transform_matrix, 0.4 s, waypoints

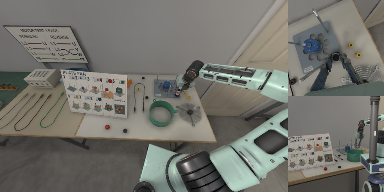R 549 50 68, 34 5 -94, 15 -99 0, 28. Base. Camera -10 158 630, 59 19 -79, 30 -95 0
matrix: 0.930 0.148 0.337 0.549 0.138 -0.989 0.054 0.050 0.341 -0.004 -0.940 0.068; gripper: 0.028
base: 0.000 0.000 0.000

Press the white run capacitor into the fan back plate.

matrix: 0.932 0.148 0.332 0.549 0.137 -0.989 0.054 0.050 0.336 -0.005 -0.942 0.052; gripper: 0.016
